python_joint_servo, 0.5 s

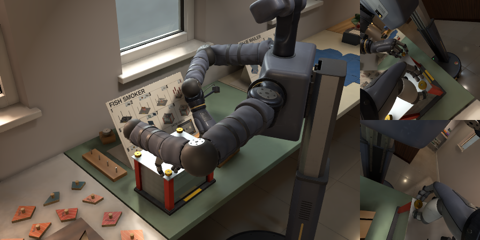R joints 79 8 -91 108 106 -64 -48, 266 108 187, 0 0 -100, -79 61 0, 33, tips 15 23 125, 24 71 126, 6 71 126, -10 39 65, -22 40 59. L joints 101 76 -114 111 125 -81 -99, 352 310 188, -1 0 -100, 60 80 0, 33, tips 15 -23 124, 24 -71 126, 6 -71 126, -10 -40 66, -22 -40 58. Torso joints 764. Base. Camera -74 1307 1062, 30 -79 -53, -94 -35 -1
right.servo_j([1.383, 0.142, -1.595, 1.894, 1.843, -1.117, -0.842])
right.gripper.move(0.033)
right.move_thumb(0.015, 0.023, 0.125)
right.move_index(0.024, 0.071, 0.126)
right.move_middle(0.006, 0.071, 0.126)
right.move_ring(-0.010, 0.039, 0.065)
right.move_little(-0.022, 0.040, 0.059)
left.servo_j([1.760, 1.326, -1.984, 1.938, 2.186, -1.410, -1.732])
left.gripper.move(0.033)
left.move_thumb(0.015, -0.023, 0.124)
left.move_index(0.024, -0.071, 0.126)
left.move_middle(0.006, -0.071, 0.126)
left.move_ring(-0.010, -0.040, 0.066)
left.move_little(-0.022, -0.040, 0.058)
torso.move(0.764)
base.move(0.000, 0.000, 0.000)

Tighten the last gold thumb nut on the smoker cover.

right.servo_j([1.388, -0.186, -1.600, 1.542, 2.027, -1.719, -1.764])
right.move_thumb(0.015, 0.024, 0.125)
right.move_ring(-0.010, 0.040, 0.066)
right.move_little(-0.021, 0.039, 0.060)
left.servo_j([1.717, 1.683, -1.928, 2.221, 1.875, -0.917, -0.788])
left.move_index(0.024, -0.071, 0.125)
left.move_ring(-0.010, -0.040, 0.065)
left.move_little(-0.021, -0.039, 0.060)
